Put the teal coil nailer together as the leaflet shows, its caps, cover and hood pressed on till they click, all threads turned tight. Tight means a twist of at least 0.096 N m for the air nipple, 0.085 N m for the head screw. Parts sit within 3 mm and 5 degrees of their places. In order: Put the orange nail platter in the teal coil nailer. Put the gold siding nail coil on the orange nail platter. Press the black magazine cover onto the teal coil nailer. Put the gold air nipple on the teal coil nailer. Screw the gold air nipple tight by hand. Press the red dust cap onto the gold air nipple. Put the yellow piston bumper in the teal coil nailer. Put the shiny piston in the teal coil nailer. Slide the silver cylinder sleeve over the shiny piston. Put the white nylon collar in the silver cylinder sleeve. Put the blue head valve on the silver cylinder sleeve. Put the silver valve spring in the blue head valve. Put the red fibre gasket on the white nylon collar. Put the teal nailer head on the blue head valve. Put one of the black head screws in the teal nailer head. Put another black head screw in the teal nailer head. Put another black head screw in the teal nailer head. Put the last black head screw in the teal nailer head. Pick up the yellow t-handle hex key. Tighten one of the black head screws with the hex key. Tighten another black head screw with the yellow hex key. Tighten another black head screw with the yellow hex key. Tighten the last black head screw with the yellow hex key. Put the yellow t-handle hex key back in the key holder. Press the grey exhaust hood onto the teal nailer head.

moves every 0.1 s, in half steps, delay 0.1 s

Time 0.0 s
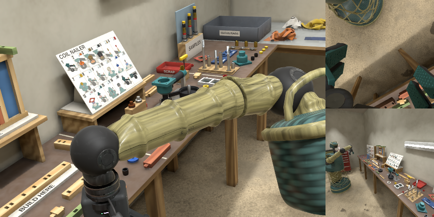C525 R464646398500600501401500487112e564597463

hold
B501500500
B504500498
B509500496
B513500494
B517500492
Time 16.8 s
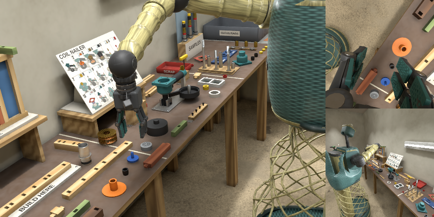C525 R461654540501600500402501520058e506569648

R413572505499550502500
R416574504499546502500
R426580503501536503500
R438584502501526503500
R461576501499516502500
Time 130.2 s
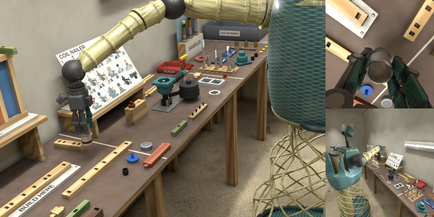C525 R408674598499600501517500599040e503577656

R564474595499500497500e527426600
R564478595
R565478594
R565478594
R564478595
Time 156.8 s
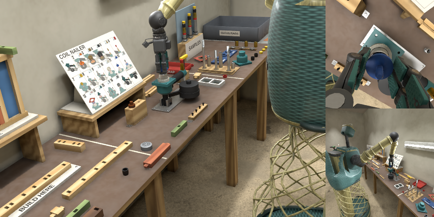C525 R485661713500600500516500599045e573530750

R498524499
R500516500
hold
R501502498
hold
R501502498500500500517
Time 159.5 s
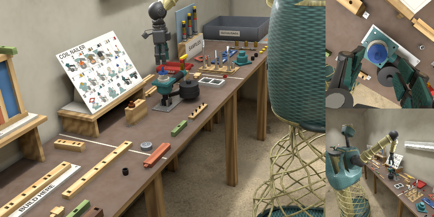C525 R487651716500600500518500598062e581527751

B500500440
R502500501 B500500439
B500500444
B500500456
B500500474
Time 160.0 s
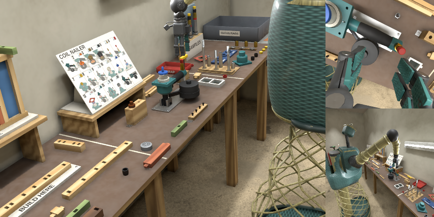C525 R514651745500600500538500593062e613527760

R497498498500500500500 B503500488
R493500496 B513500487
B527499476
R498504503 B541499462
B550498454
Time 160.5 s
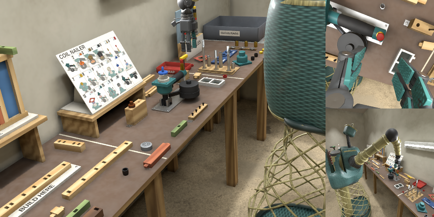C525 R521650756500600500546500589062e621527764

B554498450
B553498452
R501498498 B547498458
B536499466
B521499481
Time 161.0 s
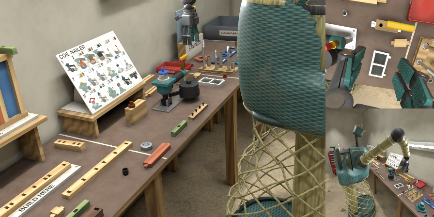C525 R526651789500600500560500580062e627527779

R500496493
R498494492
hold
hold
hold
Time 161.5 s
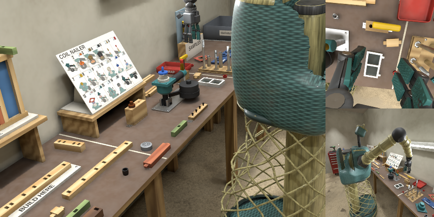C525 R528650794500600500563500578062e628527781

hold
hold
hold
hold
hold
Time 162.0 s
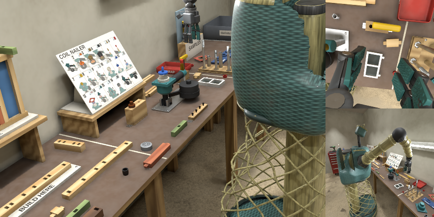C525 R528650794500600500563500578062e627527781

R483502486
R462508470500498500500
R444524458
R434540451500496500500
R432550450500494500500
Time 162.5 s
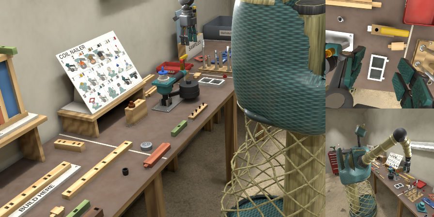C525 R521653789500600500562500578062e619527781

R432554447500492500488
R430554446499492502500
R430552446499492502500
R432552447501494503500e407522484
R433554448502494501500
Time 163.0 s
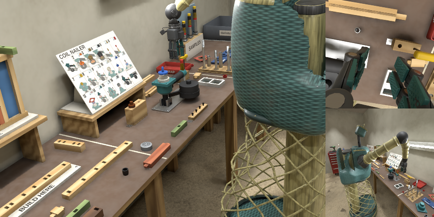C525 R502667775501600499557500582050e594533780

R435560450500492500500
R441566456499492502500
R456578468499492502500
R469580477501494503500
R483570486
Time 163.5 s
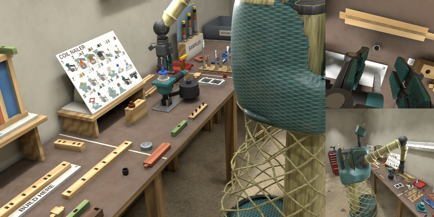C525 R486685764501600499551500586050e571543776

R494550494
R501528498
hold
R500500500500500500500
R500498500
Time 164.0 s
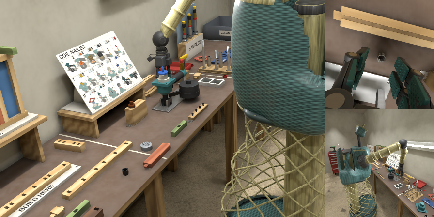C525 R484696762500600500550500587050e564550776

hold
hold
hold
R501524503500498500482e486510496
R502550504e477528499
R502558504
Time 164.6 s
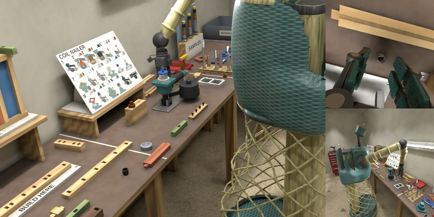C525 R484700762500600500549500587037e563551775

R499548502
R501528498
R501510498
R500502500
hold
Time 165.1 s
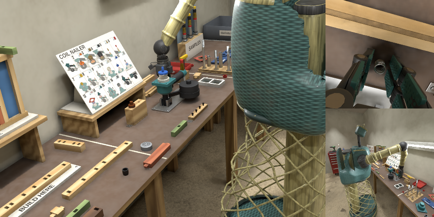C525 R484708762500600500549500587032e559557776

hold
hold
R501498498500500500481
hold
hold
R498500499
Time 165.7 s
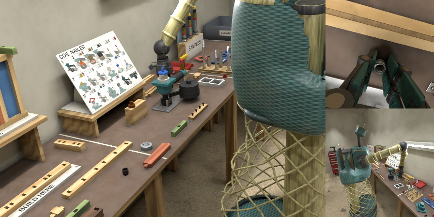C525 R485708762500600500549500587017e559557776

R498496499
R498472499
R499444497
R501416491
R501402484
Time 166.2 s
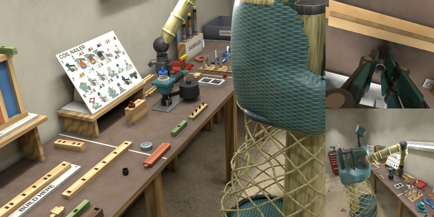C525 R484703762500600500549500587017e561554776

R502396475e535430483
R504400464
R503404452
R503410442
R504416433
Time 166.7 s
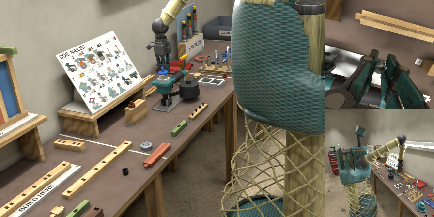C525 R485676754500600500549500587017e571536771

R504422426
R505432417
R505438412
R507442411e501452452
R506446408
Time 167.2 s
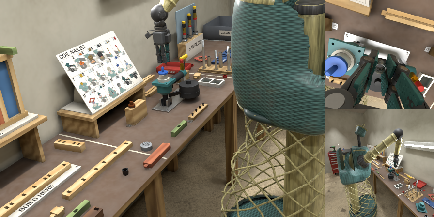C525 R487656734500600500549500587017e574521761

R505456405500498500500
R505474412
R503506442
R502532472
R500530493
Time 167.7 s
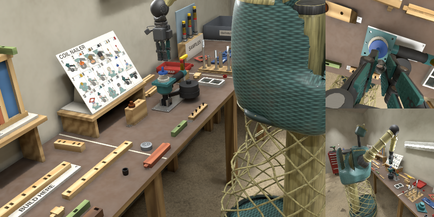C525 R488648712500600501548499588017e571512749

hold
R501500498
hold
R500500500
hold
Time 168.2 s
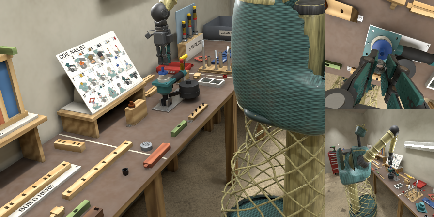C525 R488652710500600500548500587017e569514749

R499500502
R499500502
hold
hold
hold
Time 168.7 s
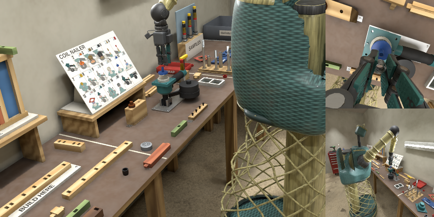C525 R488652711500600500548500587017e569514749

R488508504
R477518509
R482532509
R492538504
R501536498
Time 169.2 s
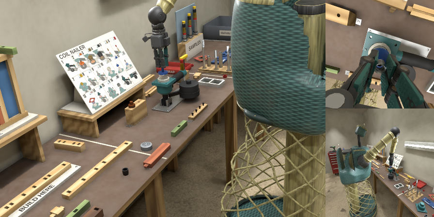C525 R485657713500600500548500588017e565517750

R501530498
R500518500
hold
hold
R500502500500500500515
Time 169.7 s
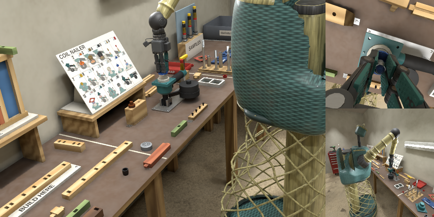C525 R485662713500600500548500587017e561519749

hold
hold
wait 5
R501498498
hold
R501500498
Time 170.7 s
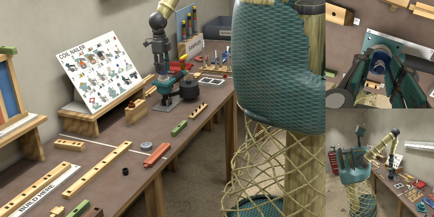C525 R485662713500600500548500587032e561520749

hold
hold
R500470500e518486498
R502444508500498500500e537478506
R508442542500492500500e557486530
R518462577500486500500e564504555
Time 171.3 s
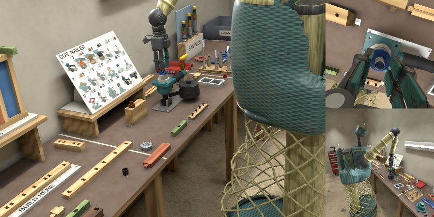C525 R485656713500600500548500588032e565517750

R522488601498478499500e564522569
R522506608498468499500
R523514606500458500500
R521514605502452501500
R523516606502450501500
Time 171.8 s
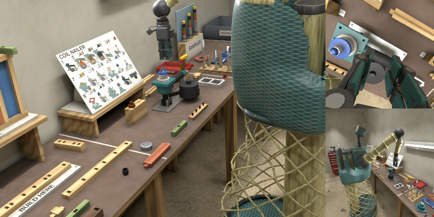C525 R490653738500600499525501597032e583524768

R523516606500450500500
R523514606500450500500
R523514606503450499500e552544544
R524514605503450499500e549542538
R524514605502450501500e549544538
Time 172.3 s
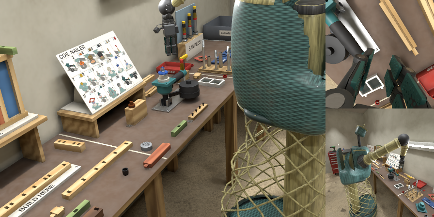C525 R497657767500600499478501598032e599538784

R527514604500448500500
R528514605502448501500
R529514604502450501500
R532514603502450501500
R533512601502450501500
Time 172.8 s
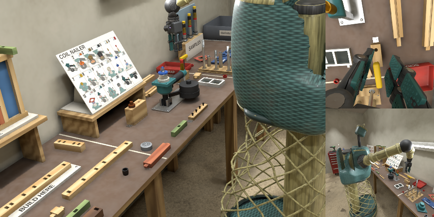C525 R504661796500600499436501577032e613551794

R538514602503450499500
R541514601503448499500
R542514600500448500500
R543512598500450500500
R546514598502450501500
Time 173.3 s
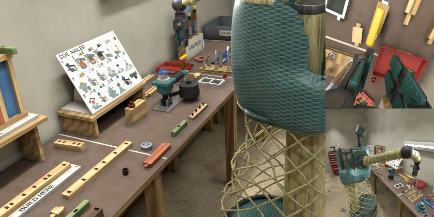C525 R515665824500600499408500539032e624562799

R546514598502448501500
R549514595502448501500
R549512595503450499500
R549514595503450499500
R547514596502452501500
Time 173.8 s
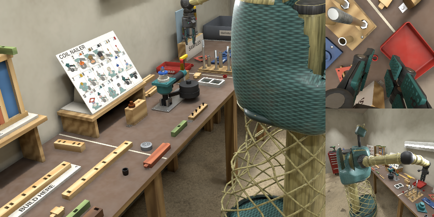C525 R528669850500600499400500493032e631572802

R548518594502456501540
R546528593503464499540
R545542588503472499540
R538562576503482499540
R533578563503492499537
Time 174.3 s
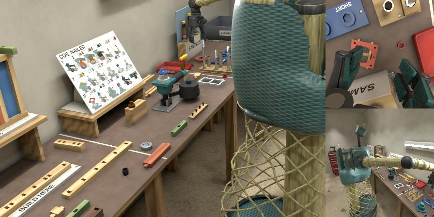C525 R541676876500600499409500458073e631582804

R521590545
R513594528502500501500
R506582513
R501562503
R497532498
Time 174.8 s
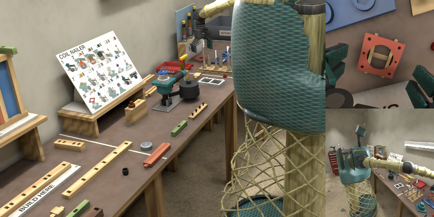C525 R547698887500600499411500454109e624596806

hold
hold
R499498497
hold
hold
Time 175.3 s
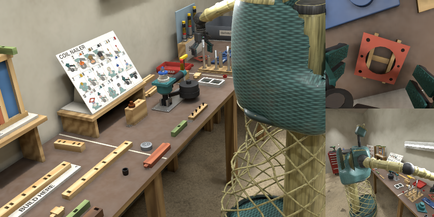C525 R547703887500600500411500454109e623599806

hold
R497496498
hold
hold
hold
R502514497500498500491
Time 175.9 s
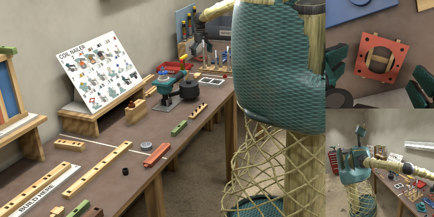C525 R547703887500600500411500454109e623599806

R502530497
R502534497
R499528497
R499516497
R498506499
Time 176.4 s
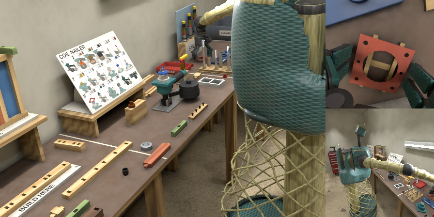C525 R547709887500600500411500453100e621602806

hold
hold
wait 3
R501496498
hold
hold
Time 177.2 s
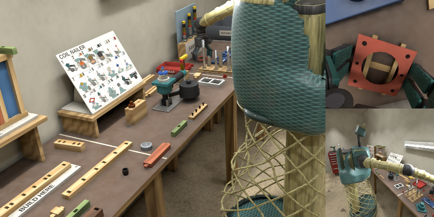C525 R547710887500600500411500453100e621603806

hold
R498498499501500498486
hold
hold
hold
